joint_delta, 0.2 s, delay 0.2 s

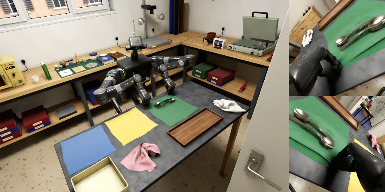R joints 102 47 -85 143 59 -96 93, 392 -129 16, 0 0 -100, 100 0 0, 0, tips 15 41 126, 25 47 125, 7 51 126, -10 43 56, -22 42 51. L joints 105 42 -89 143 59 -96 99, 386 114 14, 0 0 -100, -100 -1 0, 0, tips 15 -47 123, 24 -46 124, 6 -46 124, -10 -42 56, -22 -42 51. Torso joints 175. Base. Camera 1325 -757 823, -71 46 -54, 58 81 -8

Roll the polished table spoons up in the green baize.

R507500507497519496494500t504540480i493483492m497481489r500500500l500500500 L508502511496521501488500t505471483i494514493m498515490r500499499l500500500 B500500500
